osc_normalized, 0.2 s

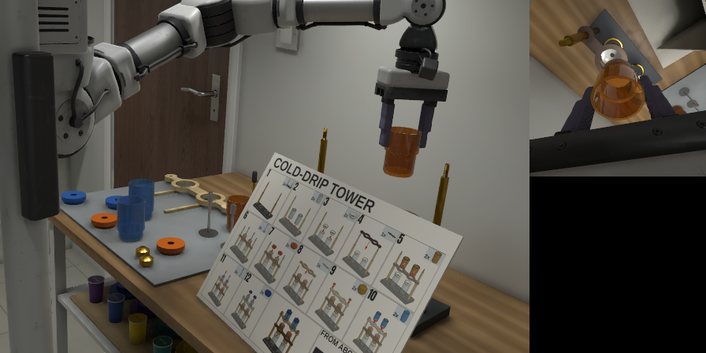R 726 -318 321, -1 0 -100, -77 64 0, 59. Base. Camera -218 -710 548, 77 56 -30, 60 -79 8

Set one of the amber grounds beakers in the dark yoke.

[0.039, -0.045, -0.211, 0.000, 0.000, 0.000, 0.11, 0.000, 0.000, 0.000]
